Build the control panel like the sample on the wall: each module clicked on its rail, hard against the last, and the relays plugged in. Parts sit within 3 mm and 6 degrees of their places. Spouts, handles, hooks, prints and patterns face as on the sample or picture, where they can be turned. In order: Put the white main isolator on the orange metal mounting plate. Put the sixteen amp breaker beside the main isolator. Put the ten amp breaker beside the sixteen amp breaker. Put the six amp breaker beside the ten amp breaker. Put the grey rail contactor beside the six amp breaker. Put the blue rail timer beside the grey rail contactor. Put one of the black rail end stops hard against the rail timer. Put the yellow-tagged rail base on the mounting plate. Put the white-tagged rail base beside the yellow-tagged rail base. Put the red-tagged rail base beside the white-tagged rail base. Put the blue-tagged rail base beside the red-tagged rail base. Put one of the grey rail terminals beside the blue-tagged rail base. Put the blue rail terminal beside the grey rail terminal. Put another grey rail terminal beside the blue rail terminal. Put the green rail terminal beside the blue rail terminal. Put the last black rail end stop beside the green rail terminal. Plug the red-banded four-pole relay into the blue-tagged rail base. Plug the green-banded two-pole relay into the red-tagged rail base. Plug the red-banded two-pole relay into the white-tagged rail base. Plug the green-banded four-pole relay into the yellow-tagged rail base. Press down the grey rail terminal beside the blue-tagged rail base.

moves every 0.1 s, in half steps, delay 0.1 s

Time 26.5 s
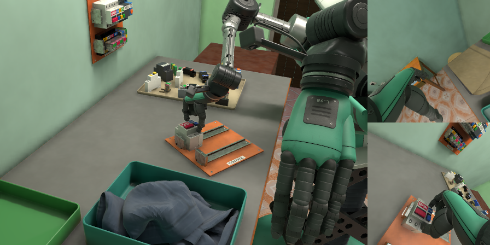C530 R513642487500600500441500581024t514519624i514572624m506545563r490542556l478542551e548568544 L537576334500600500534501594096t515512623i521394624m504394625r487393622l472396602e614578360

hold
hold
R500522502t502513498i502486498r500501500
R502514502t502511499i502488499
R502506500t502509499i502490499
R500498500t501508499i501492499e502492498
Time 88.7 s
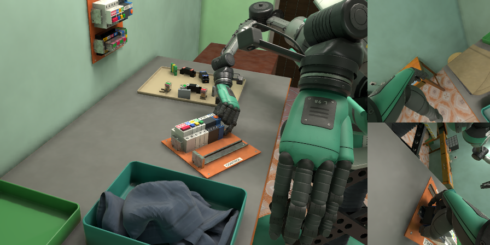C530 R536651504459586470557498418037t515511624i515582626m506543573r490541568l479539563e581585604 L536576334500600500534500594096t515512623i521394624m504394625r487393622l472396602e614579360

R500460500m500500501r500499500l500500498
R500468500r500499499
R500480500r500500498l500500498
hold
hold
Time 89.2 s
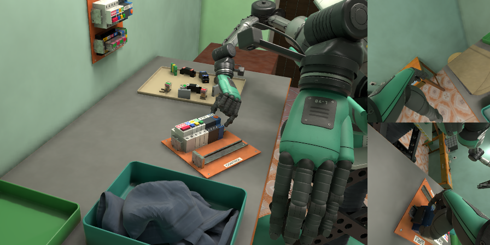C530 R536644503459586470557499418037t515511624i515582626m506543574r490540566l478539560e582583605 L536576334500600500534500594096t515512623i521394624m504394625r487393622l472396602e614579360

hold
R500490500503500496500t500505500i500495500
R498484500507498491500t500511500i500489500
R498486500513498484500t500511500i500488500
R498490500518498476500t500511500i500487500e462472472
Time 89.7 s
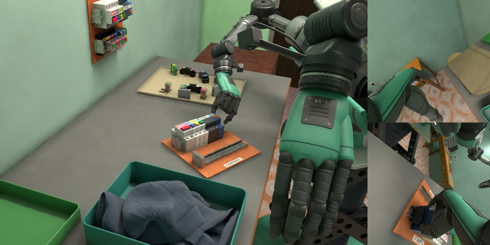C530 R536642504465590474558499418024t515520625i515573626m506543574r490540566l478539559e579581603 L536576334500600500534501594096t515512623i521394624m504394625r487393622l472396602e614579360

R496492499520496473500t500510500i500487500e455468463 Le504496501
R496496497520496473500t500510500i501487500
R498496498517496480500t501511500i501493500
R500500498512498486500t501503499i501495499
Rt501512496i502486495m500500498r500500498l501500499
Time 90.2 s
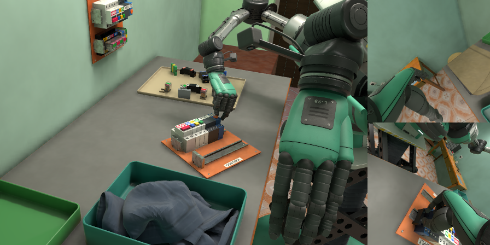C530 R536641504485598488560500420003t515533625i516558626m506543574r490540566l478539559e570575594 L536576334500600500534501594096t515512623i521394624m504394625r487393622l472396602e614578360

Rt500503500i500499500m499500500r500500501l501500500
R500500502500500500500t500507498i501494498m500500499r500500499l500500499
Rt501511496i502491496m500500497r500500497l500500498
Rt500498501i500502501m500500501r500500501l500500501
Ri499506502
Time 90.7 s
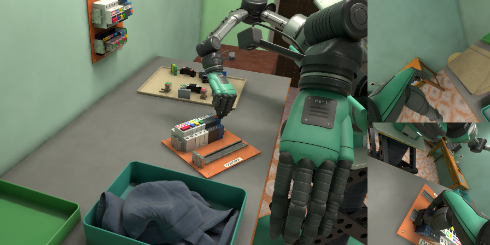C530 R536641504486598489560499420000t516540622i517551624m506543572r490540564l479539558e569575594 L536576334500600500534501594096t515512623i521394624m504394625r487393622l472396602e614578360

Rr500500502
hold
hold
R498508498
R497518495
R499522496
